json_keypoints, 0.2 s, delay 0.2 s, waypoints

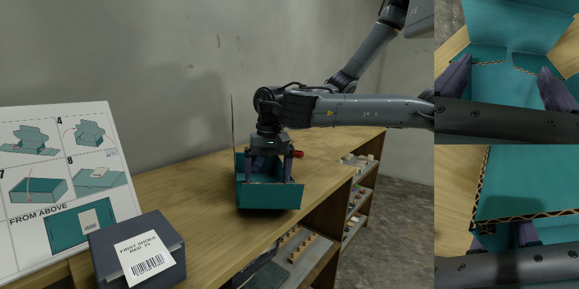R 518 -47 25, 37 4 -93, -24 97 -5, 26. L 453 188 94, 0 -1 -100, 97 23 0, 94. Base. Camera 416 757 349, 29 -92 -28, -95 -30 -1
{"right": {"points": [473.8, -52.0, 136.3, 523.5, -69.0, 25.9, 512.4, -24.2, 23.7]}, "left": {"points": [452.8, 189.7, 214.0, 507.8, 201.7, 93.7, 397.3, 175.1, 94.2]}, "base": [0.0, 0.0, 0.000]}

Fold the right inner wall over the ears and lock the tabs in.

{"right": {"points": [470.0, -51.4, 114.3, 518.5, -67.2, 4.0, 509.8, -30.3, 1.4]}, "left": {"points": [451.3, 190.1, 211.5, 505.5, 202.0, 90.8, 394.7, 175.3, 92.2]}, "base": [-0.1, 0.1, 0.001]}
